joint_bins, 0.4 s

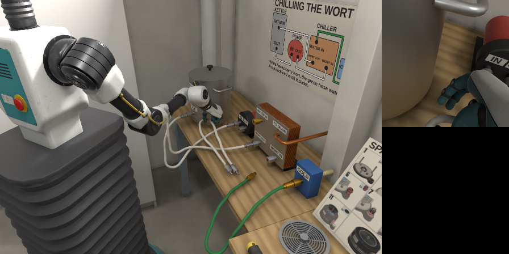R joints 33 -5 57 -16 -56 59, 636 -189 63, 16 35 -92, 71 -69 -14, 31, tips 15 24 124, 24 69 126, 6 70 125, -10 41 64, -22 39 59. Torso joints 405. Base. Camera -411 -723 726, 73 45 -51, 50 -87 -5

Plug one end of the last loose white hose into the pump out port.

124 131 152 135 109 119 81 128 128 128 128 128 128 128 128 128 128 127 129 128 128 129 128 128 128 128
